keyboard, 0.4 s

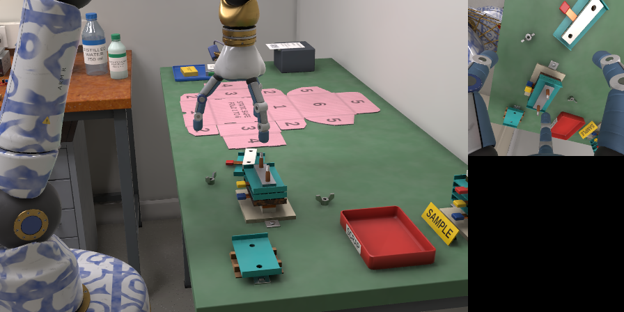R 4 380 1071, -1 100 0, 100 1 4, 137, tips 0 -77 146, 66 38 147, -66 38 147. Base. Camera 1362, -1 38 92, 100 2 0

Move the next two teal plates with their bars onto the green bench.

> d6 f32 s71 q6 x1
